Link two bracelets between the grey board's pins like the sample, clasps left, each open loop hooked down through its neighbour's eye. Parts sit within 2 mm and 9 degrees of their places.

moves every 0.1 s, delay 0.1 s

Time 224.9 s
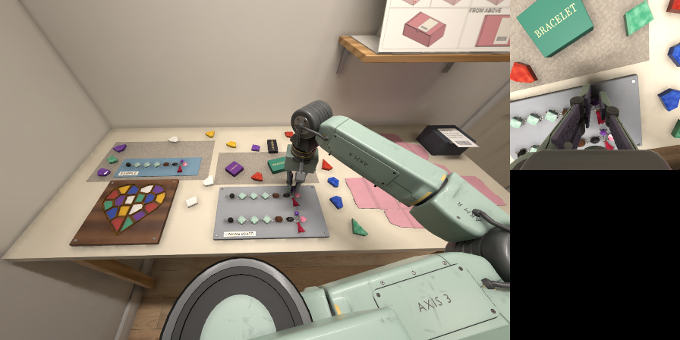C549 R532617338500600500598500479013e586565265 E489549

R500504501
R500504500
R500504500
hold
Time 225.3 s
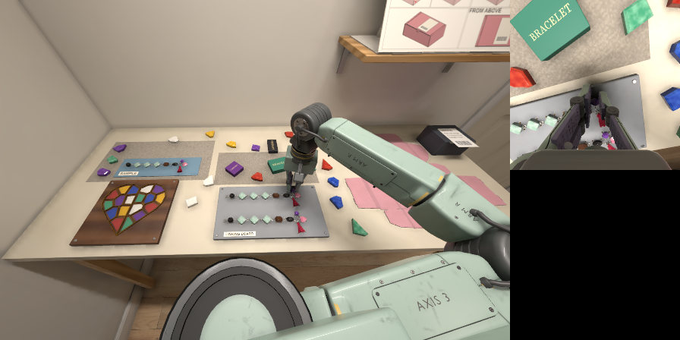C549 R532619338500600500597500476013e586565265 E489549

hold
R500501500500500500504
hold
hold
hold
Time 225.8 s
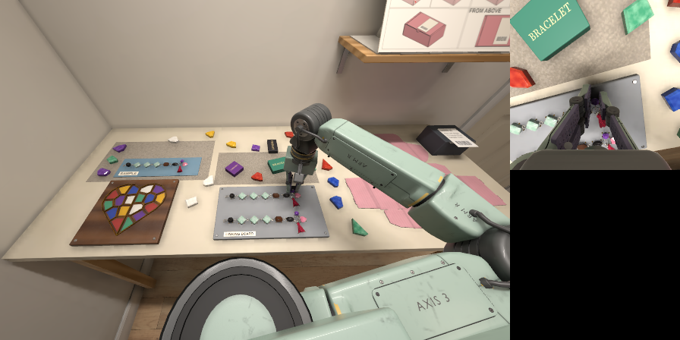C549 R532619338500600500597500476016e586565265 E489549

R499500500
R500497500
R500492500
R500487500
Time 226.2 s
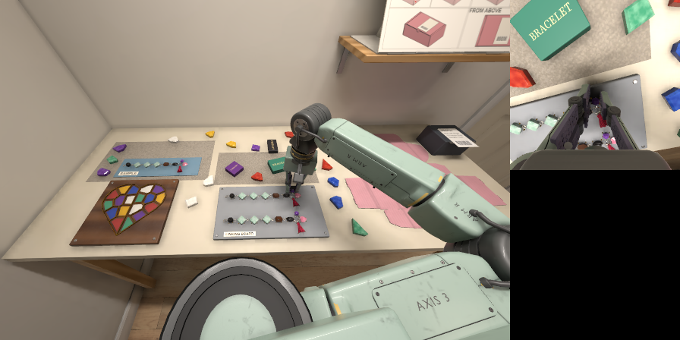C549 R532619338500600500597500476017e586565265 E489549

R500484500
R500486500
R500489500
R500494500
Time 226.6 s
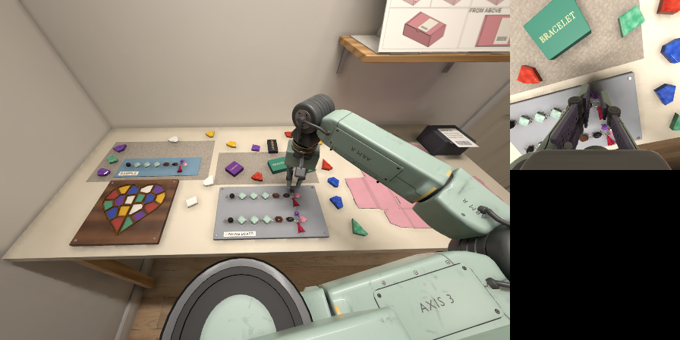C549 R532613338500600500597500476017e586562265 E489549

hold
hold
hold
R499493499500500500540
R499484497500500500540
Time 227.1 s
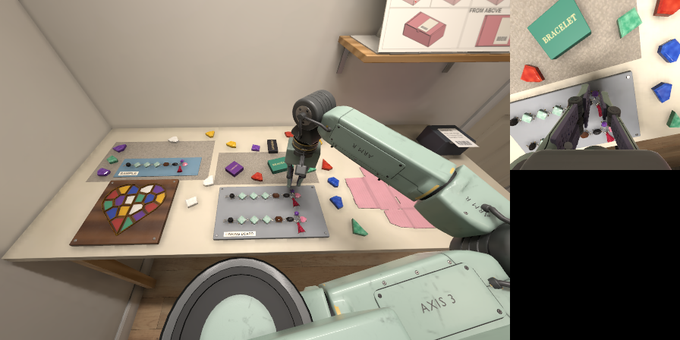C549 R532612338500600500597500476017e585562265 E489549

R498472493500500500540
R496464489499500500540
R494459486
R494460484
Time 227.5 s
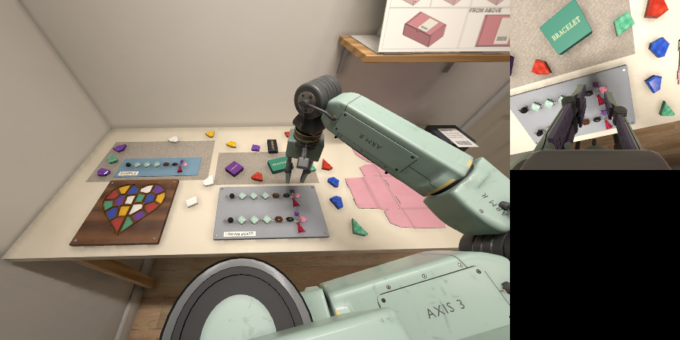C549 R531601335500600500597500476035e585557264 E489549

R495468485
R495478488
R497489493
hold
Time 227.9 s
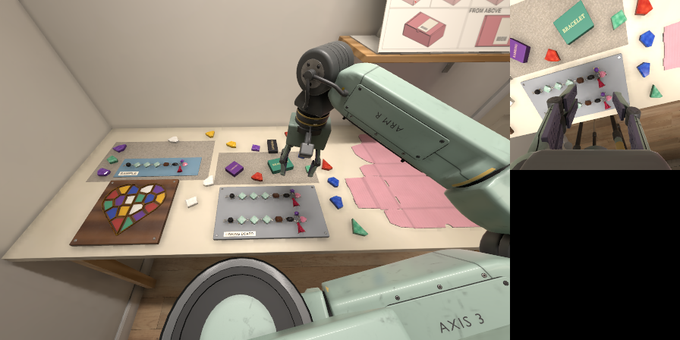C549 R529587329500600500597500476060e583550261 E489549

R500500500500500500500
hold
hold
hold
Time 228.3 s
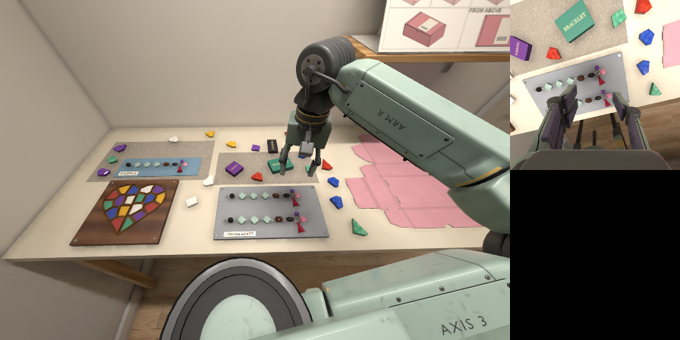C549 R529587329500600500597500476060e583550261 E489549

hold
hold
hold
hold
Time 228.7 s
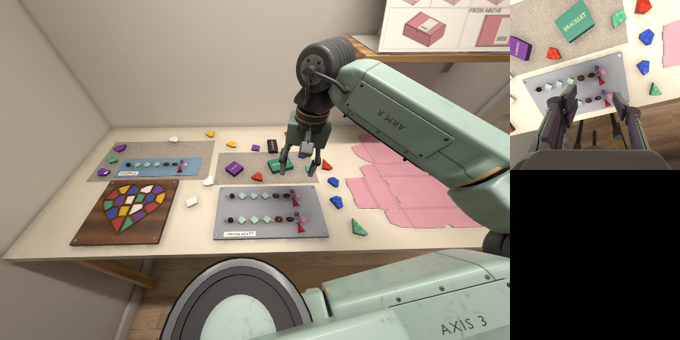C549 R529587329500600500597500476060e583550261 E489549

done
